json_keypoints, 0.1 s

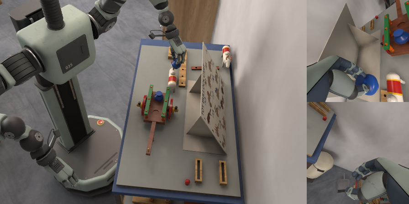R 469 -333 184, 8 0 -100, 99 9 8, 24, tips 13 21 105, 20 57 105, 6 58 105, -8 34 55. L 382 367 202, 3 3 -100, -98 20 -2, 14, tips 12 -23 105, 20 -48 106, 5 -52 105, -8 -35 49. Base. Camera 963 -479 1171, -40 48 -78, 75 66 2
{"right": {"points": [459.1, -333.1, 304.0, 447.0, -335.1, 182.6, 491.0, -331.1, 186.2], "thumb": [12.6, 20.8, 104.6], "index": [19.5, 57.3, 105.3], "middle": [5.8, 58.1, 105.0], "ring": [-8.5, 33.7, 55.0]}, "left": {"points": [378.6, 363.8, 321.8, 365.3, 370.6, 201.5, 398.9, 363.6, 202.3], "thumb": [12.1, -22.9, 104.7], "index": [20.0, -48.1, 105.5], "middle": [5.0, -51.5, 105.4], "ring": [-8.1, -35.0, 49.4]}, "base": [0.0, 0.0, 0.000]}

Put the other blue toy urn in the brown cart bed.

{"right": {"points": [459.4, -333.1, 304.0, 447.4, -335.0, 182.6, 491.3, -331.1, 186.2], "thumb": [12.6, 20.9, 104.6], "index": [19.5, 57.4, 105.2], "middle": [5.7, 58.2, 104.9], "ring": [-8.5, 33.6, 54.9]}, "left": {"points": [392.5, 308.2, 321.4, 387.9, 314.0, 201.2, 407.2, 308.0, 201.9], "thumb": [12.1, -26.9, 103.7], "index": [19.4, -45.6, 104.8], "middle": [4.9, -47.9, 104.1], "ring": [-8.1, -35.1, 50.2]}, "base": [-0.1, -0.1, 0.000]}
